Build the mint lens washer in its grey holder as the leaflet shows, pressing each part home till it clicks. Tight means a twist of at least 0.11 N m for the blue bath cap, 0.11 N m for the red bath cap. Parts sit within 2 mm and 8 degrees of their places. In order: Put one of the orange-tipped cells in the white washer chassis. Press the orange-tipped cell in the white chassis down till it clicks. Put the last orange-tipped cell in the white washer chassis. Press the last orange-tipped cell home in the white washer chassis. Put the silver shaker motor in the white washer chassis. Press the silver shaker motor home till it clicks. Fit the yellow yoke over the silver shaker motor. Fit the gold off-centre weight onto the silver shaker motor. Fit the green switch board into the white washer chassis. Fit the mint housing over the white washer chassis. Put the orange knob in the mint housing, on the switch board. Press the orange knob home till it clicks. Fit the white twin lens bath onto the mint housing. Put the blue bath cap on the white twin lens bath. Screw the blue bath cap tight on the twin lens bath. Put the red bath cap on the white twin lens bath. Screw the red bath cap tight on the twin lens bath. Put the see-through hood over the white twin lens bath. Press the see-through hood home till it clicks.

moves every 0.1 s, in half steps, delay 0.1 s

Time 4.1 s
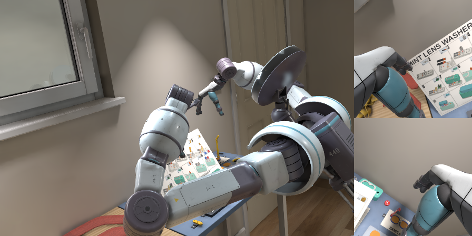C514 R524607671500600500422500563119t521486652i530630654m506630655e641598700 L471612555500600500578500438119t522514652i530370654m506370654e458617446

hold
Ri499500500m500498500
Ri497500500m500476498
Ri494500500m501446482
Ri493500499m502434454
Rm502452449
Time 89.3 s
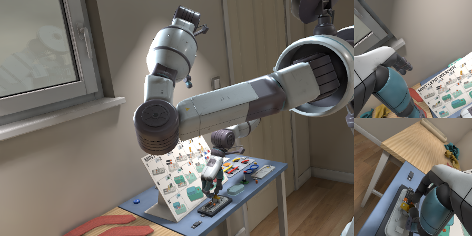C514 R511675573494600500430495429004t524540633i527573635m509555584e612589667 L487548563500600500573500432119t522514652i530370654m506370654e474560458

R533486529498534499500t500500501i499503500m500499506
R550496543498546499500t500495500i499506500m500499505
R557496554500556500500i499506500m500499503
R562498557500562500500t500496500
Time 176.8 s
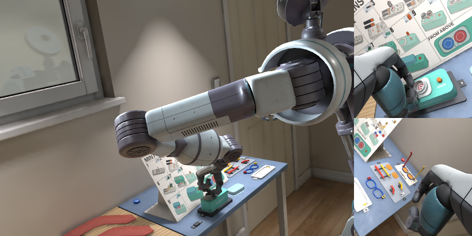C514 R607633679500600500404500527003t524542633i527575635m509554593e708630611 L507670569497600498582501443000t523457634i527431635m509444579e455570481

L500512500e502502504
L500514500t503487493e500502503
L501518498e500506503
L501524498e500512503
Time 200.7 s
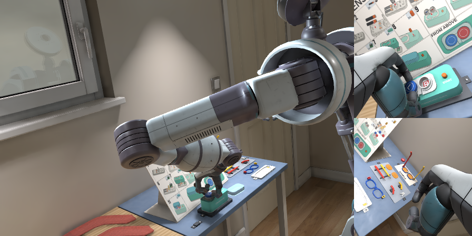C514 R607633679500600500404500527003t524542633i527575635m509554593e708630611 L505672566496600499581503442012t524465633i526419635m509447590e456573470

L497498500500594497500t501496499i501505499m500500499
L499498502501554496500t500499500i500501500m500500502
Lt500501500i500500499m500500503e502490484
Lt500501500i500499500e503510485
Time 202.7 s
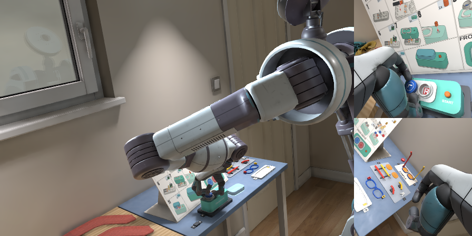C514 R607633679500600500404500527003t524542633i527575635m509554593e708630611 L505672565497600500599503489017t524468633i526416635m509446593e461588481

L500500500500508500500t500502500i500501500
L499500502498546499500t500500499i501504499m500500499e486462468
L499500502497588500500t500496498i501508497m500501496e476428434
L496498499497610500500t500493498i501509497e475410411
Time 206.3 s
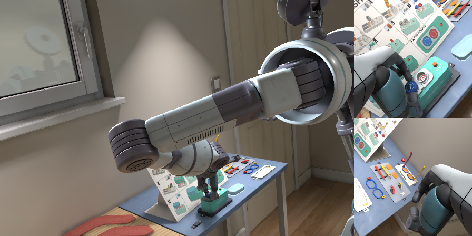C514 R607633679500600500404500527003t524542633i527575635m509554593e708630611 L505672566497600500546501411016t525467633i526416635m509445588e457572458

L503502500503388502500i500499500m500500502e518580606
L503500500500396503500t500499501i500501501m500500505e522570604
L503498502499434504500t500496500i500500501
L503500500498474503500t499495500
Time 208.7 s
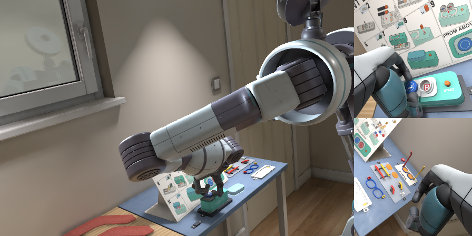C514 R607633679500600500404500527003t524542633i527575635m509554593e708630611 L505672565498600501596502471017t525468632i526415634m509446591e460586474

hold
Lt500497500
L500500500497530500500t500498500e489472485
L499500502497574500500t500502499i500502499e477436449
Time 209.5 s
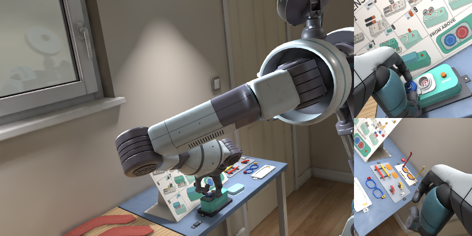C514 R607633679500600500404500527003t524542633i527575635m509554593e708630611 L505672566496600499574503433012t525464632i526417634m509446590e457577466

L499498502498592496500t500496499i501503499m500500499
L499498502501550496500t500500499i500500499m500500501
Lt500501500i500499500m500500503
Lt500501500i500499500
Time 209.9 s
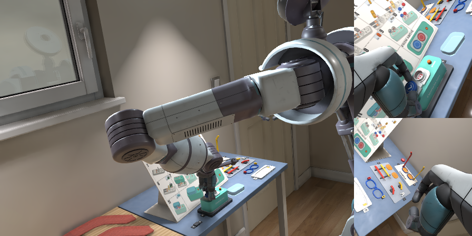C514 R607633679500600500404500527003t524542633i527575635m509554593e708630611 L505672566496600499522500402012t525464633i526418634m509447588e456563456

L500498500501478498500t500502500i500499500e500512503
L501500498503438500500t500502500i500499500e503546520
L501500498503406500500
L501502498504392501500e511588571
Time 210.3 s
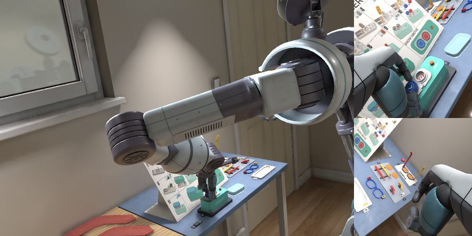C514 R607633679500600500404500527003t524542633i527575635m509554593e708630611 L505671566497600500539501408015t525466633i526416634m509447590e456566457

L503500500503388502500
L506500499500386503500e523592602
L504500498500398503500t500501500i500499500m500499501
L504500501499438504500m500499502
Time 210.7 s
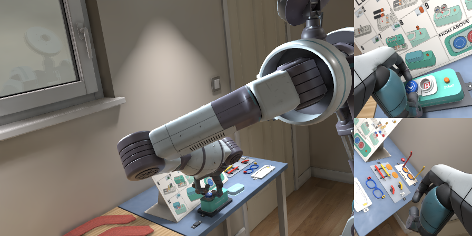C514 R607633679500600500404500527003t524542633i527575635m509554593e708630611 L505672565498600501593502463016t525467633i526416634m509447590e459584472

Lt499502501i499499501e508520530
hold
Lt500501500
L500500500t500497500i500502500m500500501
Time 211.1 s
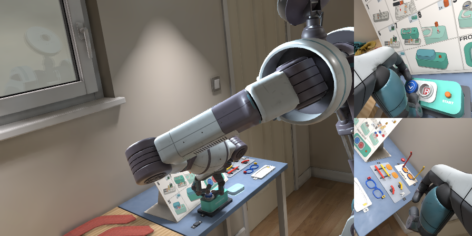C514 R607633679500600500404500527003t524542633i527575635m509554593e708630611 L505671565497600500599503489019t524469633i525414635m509446592e462591479

Lt500495500i501505500
hold
L500500500500502500500i500499500
Lt500500499i500503499m500500499
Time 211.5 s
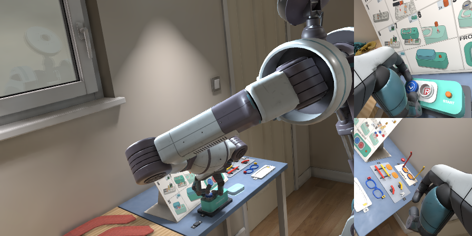C514 R607633679500600500404500527003t524542633i527575635m509554593e708630611 L505671565496600500599504489014t524465633i526417636m509446593e462591479

Lt500495497i501509496m500500496
L500500500500506500500t501490495i502514494
L500500500500524500500t501489496m500500496
L500500500500540500500t501488496i502513495m500500496
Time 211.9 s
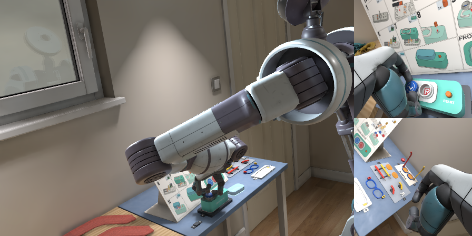C514 R607633679500600500404500527003t524542633i527575635m509554593e708630611 L505671565496600500599504487012t524465632i526419634m509446590e461590479

L500500500498548499500m500500496e484460464
L500500500498550499500m500500496
L500500500498550499500m500500496
L500500500500548500500e490460456
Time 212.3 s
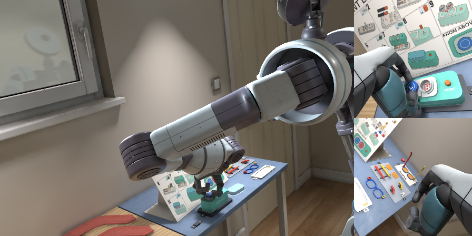C514 R607633679500600500404500527003t524542633i527575635m509554593e708630611 L505671565497600500592503461012t524464633i526419635m509445585e459583472

L500502500500548500500t502488495m500500496
L499500502500548500500
L499500502498548499500e494460459
L499500502498548499500m500499498
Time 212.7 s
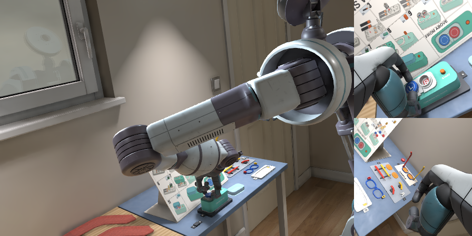C514 R607633679500600500404500527003t524542633i527575635m509554593e708630611 L505671566496600500570503428012t524464633i526419635m509445580e457576463

L499500502498548499500
L502500501501548498500e495462472
L502500501501548498500
L502500501498544499500
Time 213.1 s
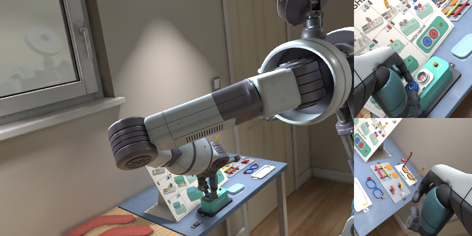C514 R607633679500600500404500527003t524542633i527575635m509554593e708630611 L505671566496600500541502409012t525464633i526419635m509444578e456568457

L500500500498526499500
hold
hold
hold
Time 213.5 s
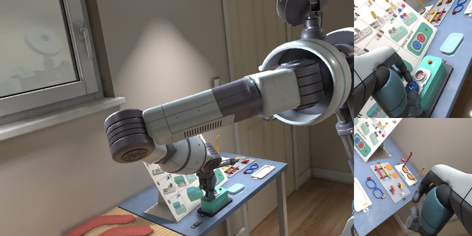C514 R607633679500600500404500527003t524542633i527575635m509554593e708631611 L505671566496600500522501402012t526464633i526419635m509444578e456563455

L502502501t499492497i501509497
Lt500498499i500502499
L502502501500498500500t500501500i500499500
L500502500500492500500
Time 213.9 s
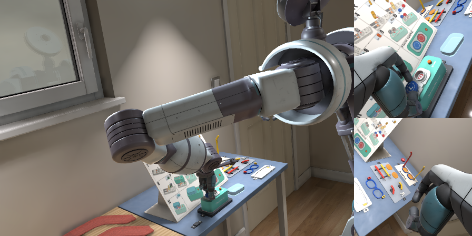C514 R607633679500600500404500527003t524542633i527575635m509554593e708631611 L505671566497600500522501403013t526464633i526418635m509444578e456563455

L501500498500456500500t500501500i500499500e504534512
L501500498503416500500t500501500i500499500e508564537
L501502498504392501500t501504500i500497500
L501502498503386502500t500503500e515592586
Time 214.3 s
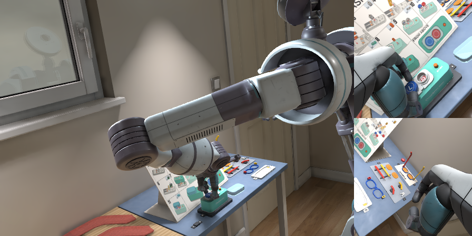C514 R607633679500600500404500527003t524542633i527575635m509554593e708630611 L505671566498600500558501419015t526466633i526416635m509444578e456569458

L503502500500384503500t500502500
L503500500500390503500t498498500i500501500m500501515e527590600
L504500498500426503500t498495500i500505500
L500498500499468504500
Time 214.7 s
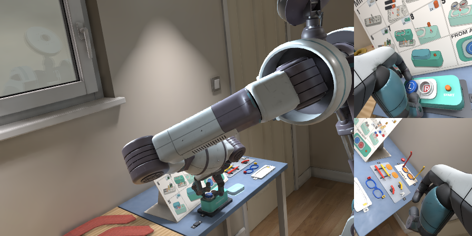C514 R607633679500600500404500527003t524542633i527575635m509554593e708630611 L505672565499600501597501475018t525468633i526414635m509445582e460588475

Li500499500
Lt500500499i500502499
L500502500499502502500t501494497i502509496m500500497
L500500500499504502500t502489495i503515494m500501496
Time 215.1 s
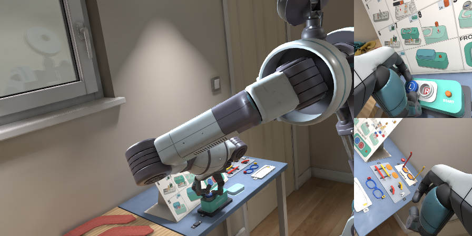C514 R607633679500600500404500527003t524542633i527575635m509554593e708630611 L505671565497600500599503489014t524465633i526417635m509445593e462591479

L500500500500520500500t502486495i503515494
L500500500500536500500t501485495i502515494m500500496e487468474
L500500500498546499500m500500496
L500502500498550499500t500485494i503516493m500500496
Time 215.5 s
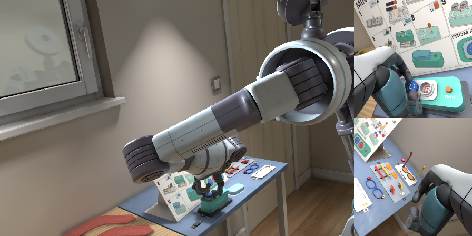C514 R607633679500600500404500527003t524542633i527575635m509554593e708630611 L505671565496600500596503472011t526464633i526419635m509446588e460588476

L500502500500550500500m500500496e488460458
L500502500500550500500
L502502501498550499500m500500496
L500500500498548499500e494462457
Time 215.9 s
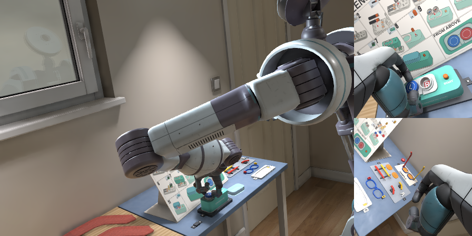C514 R607633679500600500404500527003t524542633i527575635m509554593e708630611 L505671565496600500581503441011t527464633i526418635m509446583e458580468

L500500500500538500500t498486494m500499497
L500502500500526500500
L500502500501520498500
L500502500501518498500
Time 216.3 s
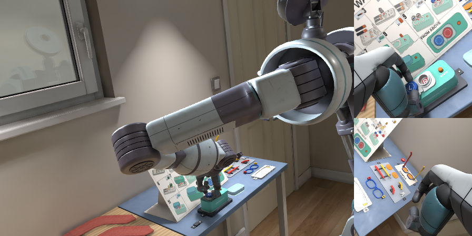C514 R607633679500600500404500527003t524542633i527575635m509554593e708630611 L505671566496600500564502423012t528464633i526419635m509445580e457574462

L500500500500496500500
hold
hold
hold
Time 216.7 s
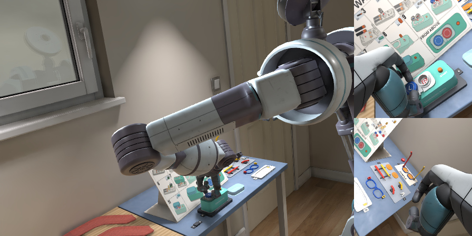C514 R607633679500600500404500527003t524542633i527575635m509554593e708630611 L505671566496600500565502424012t528464634i526419635m509445580e457575462

hold
Lt498489495i502512495m500499499
Lt499497499i500504499m500500499
Lt500501500i500499500m500501500
Lm500501501
Lt500502500i500499500
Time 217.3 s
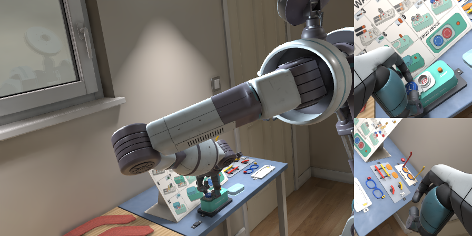C514 R607633679500600500404500527003t524542633i527575635m509554593e708630611 L505671566496600500565502424012t527464634i526419635m509445579e457574462

Lt500502500i500499500
Lt500504500i500497500
Lt500504500i500496500
hold
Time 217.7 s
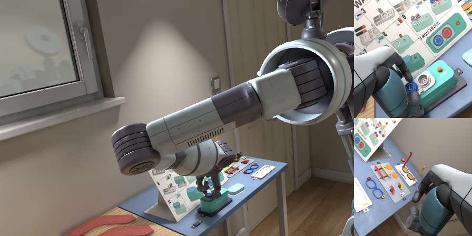C514 R607633679500600500404500527003t524542633i527575635m509554593e708630611 L505671566496600500564502424017t528467633i526415636m509445580e457574461

Lt498502500i499499500m500500506
Lm500501509
Lt497501500m500501509
R496500499t500498500i500502500 L500496500t498500500m500500507
